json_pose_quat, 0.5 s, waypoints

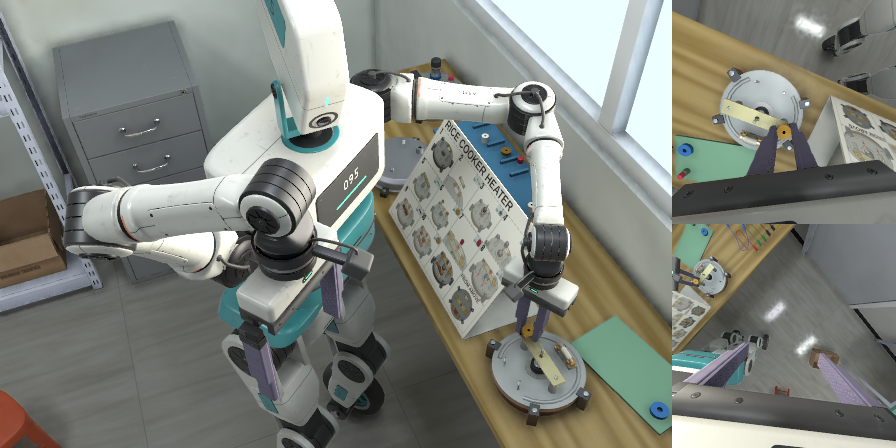R 326 -390 550, 0 0 -100, 0 -100 0, 128. L 484 100 99, 0 0 -100, -99 13 0, 24. Base. Camera 674 -769 1299, -41 56 -72, 84 54 -6
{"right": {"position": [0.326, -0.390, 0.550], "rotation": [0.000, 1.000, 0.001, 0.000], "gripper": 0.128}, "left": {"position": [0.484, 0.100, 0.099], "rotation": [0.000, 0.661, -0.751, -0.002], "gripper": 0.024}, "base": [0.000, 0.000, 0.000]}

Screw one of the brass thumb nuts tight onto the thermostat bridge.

{"left": {"position": [0.484, 0.100, 0.098], "rotation": [-0.001, 0.177, -0.984, -0.002], "gripper": 0.019}}
